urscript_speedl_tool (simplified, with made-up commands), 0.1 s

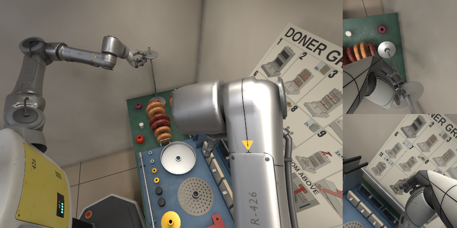R 126 388 234, 0 100 0, 88 0 47, 104, tips 9 -10 133, 25 112 135, 7 113 135, -11 113 131. L -173 480 875, 70 13 70, 16 -99 3, 0, tips 18 -48 131, 25 -65 136, 7 -64 135, -11 -46 60. Base. Camera 899, -3 75 66, 100 4 0

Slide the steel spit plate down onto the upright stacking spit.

right: speedl(in_tool([0.001, -0.003, -0.002, 0.00, 0.00, 0.00]), a=5)
right: rq_move(0)
right: set_thumb([0.000, 0.000, 0.000])
right: set_index([0.000, 0.000, 0.000])
right: set_middle([0.000, 0.000, 0.000])
right: set_ring([0.000, 0.000, 0.000])
left: speedl(in_tool([-0.014, -0.228, 0.029, -0.02, -0.06, -0.03]), a=5)
left: rq_move(255)
left: set_thumb([-0.004, 0.010, -0.001])
left: set_index([-0.005, -0.009, -0.002])
left: set_middle([-0.006, -0.010, -0.001])
left: set_ring([0.000, 0.000, 0.000])
set_base([0.000, 0.000, 0.00])
